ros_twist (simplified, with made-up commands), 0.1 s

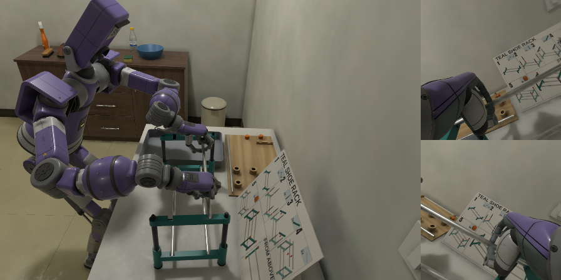R 680 -337 198, 32 23 -92, 89 25 37, 1, tips 18 34 107, 19 56 108, 7 45 63, -10 43 56. L 617 -113 198, 40 -4 -92, -89 -25 -37, 1, tips 18 -34 106, 19 -57 108, 7 -44 63, -10 -42 56. Base. Camera 780 -963 830, -14 82 -56, 98 20 4

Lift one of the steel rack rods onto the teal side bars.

right_twist: {linear: {x: 0.000, y: 0.000, z: 0.000}, angular: {x: 0.00, y: 0.00, z: 0.00}}
right_gripper: {position: 0.002}
right_thumb: {thumb_x: 0.000, thumb_y: 0.000, thumb_z: 0.000}
right_index: {index_x: -0.001, index_y: 0.021, index_z: 0.000}
right_middle: {middle_x: 0.000, middle_y: 0.000, middle_z: 0.000}
right_ring: {ring_x: 0.000, ring_y: 0.000, ring_z: 0.000}
left_twist: {linear: {x: -0.001, y: 0.004, z: -0.005}, angular: {x: 0.00, y: 0.00, z: 0.00}}
left_gripper: {position: 0.002}
left_thumb: {thumb_x: 0.000, thumb_y: 0.000, thumb_z: 0.000}
left_index: {index_x: -0.001, index_y: -0.022, index_z: 0.001}
left_middle: {middle_x: 0.000, middle_y: 0.000, middle_z: 0.000}
left_ring: {ring_x: 0.000, ring_y: 0.000, ring_z: 0.000}
cmd_vel: {linear: {x: 0.000, y: 0.000}, angular: {z: 0.00}}
